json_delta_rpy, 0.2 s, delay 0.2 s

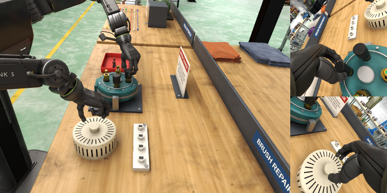R 506 -173 999, 0 0 -100, 82 58 0, 46, tips 12 10 104, 20 68 105, 6 69 105, -9 33 56, -18 32 50. L 541 123 1014, -2 2 -100, -79 61 2, 23, tips 13 -22 104, 20 -58 105, 5 -58 105, -9 -35 48, -18 -35 43. Base. Camera 732 -655 1435, -12 82 -56, 98 19 7

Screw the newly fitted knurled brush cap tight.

{"right": {"position": {"x": -0.4, "y": -0.3, "z": 0.1}}, "left": {"position": {"x": 0.0, "y": 0.1, "z": 0.0}, "rotation": {"roll": -0.2, "pitch": 0.0, "yaw": -23.8}, "grip": 0.10, "thumb": {"thumb_x": 0.0, "thumb_y": -3.9, "thumb_z": -1.8}, "index": {"index_x": -0.3, "index_y": 2.2, "index_z": -0.9}, "middle": {"middle_x": 0.0, "middle_y": 2.0, "middle_z": -1.1}, "little": {"little_x": -0.3, "little_y": 0.0, "little_z": -1.0}}}
